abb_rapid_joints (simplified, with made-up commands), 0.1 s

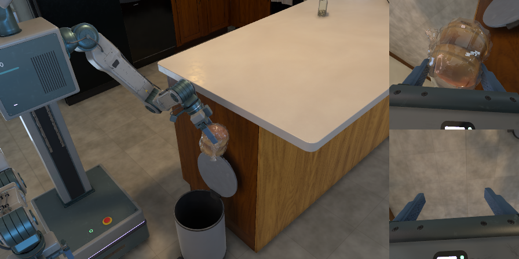R joints 48 0 68 0 -116 0, 725 -239 809, 0 0 -100, 0 100 0, 110. L joints 19 29 110 14 -99 57, 602 445 825, 47 26 -84, -74 63 -22, 86. Torso joints 641. Camera 1357 -173 1590, -65 46 -60, 63 77 -9
T_ROB_R: MoveAbsJ [48.1,0.0,67.7,0.0,-115.6,0.0], v10, fine, tool0;
T_ROB_R: g_MoveTo 110.0;
T_ROB_L: MoveAbsJ [18.5,29.2,109.8,13.7,-99.0,56.5], v10, fine, tool0;
T_ROB_L: g_MoveTo 86.3;
Set_torso [641.0];

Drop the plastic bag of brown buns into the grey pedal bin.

T_ROB_L: MoveAbsJ [10.5,27.1,109.8,10.9,-90.0,50.8], v400, fine, tool0;
T_ROB_L: g_MoveTo 84.6;
